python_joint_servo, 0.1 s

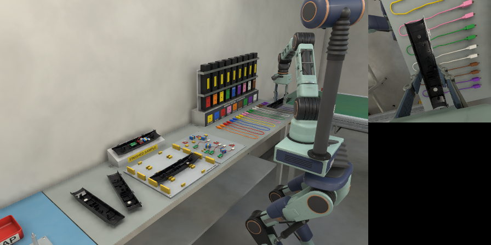R joints 58 35 4 82 -3 63 -142, 347 -463 895, 0 0 -100, 100 -2 0, 48. Torso joints 255. Base. Camera -335 1241 1448, 63 -69 -37, -75 -66 -3
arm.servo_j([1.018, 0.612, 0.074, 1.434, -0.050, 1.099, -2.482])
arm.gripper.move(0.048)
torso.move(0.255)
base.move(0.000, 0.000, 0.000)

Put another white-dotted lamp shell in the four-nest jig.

arm.servo_j([1.017, 0.610, 0.074, 1.436, -0.051, 1.098, -2.481])
arm.gripper.move(0.038)
base.move(-0.001, 0.014, 0.000)
